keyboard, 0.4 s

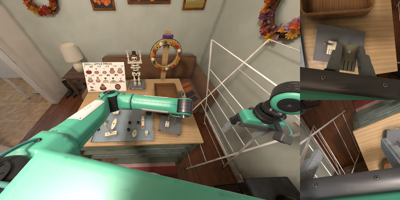R 379 403 188, 0 100 0, -98 0 19, 110. L 182 545 386, 12 88 46, 97 0 -25, 27. Base. Head 11 47. Camera 747, 0 73 68, 100 0 0

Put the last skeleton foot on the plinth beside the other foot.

L> d1 f10 w5 x12
